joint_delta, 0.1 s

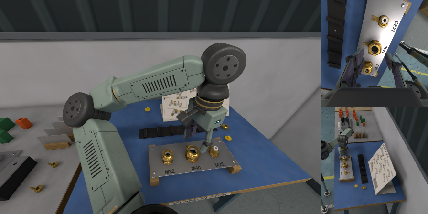R joints -34 108 48 126 49 109 146, 453 -160 1024, 0 0 -100, -95 -31 0, 55. Torso joints 577. Base. Camera 243 -11 1323, 81 -11 -58, -13 -99 0

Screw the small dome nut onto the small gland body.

R500503497501497499497500 B495500500
